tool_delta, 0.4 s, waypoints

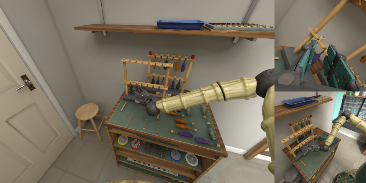R 0 460 640, -39 6 92, 79 -49 37, 28. Camera 647, 0 60 80, 100 0 0

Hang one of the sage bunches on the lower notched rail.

R448535452540500467500
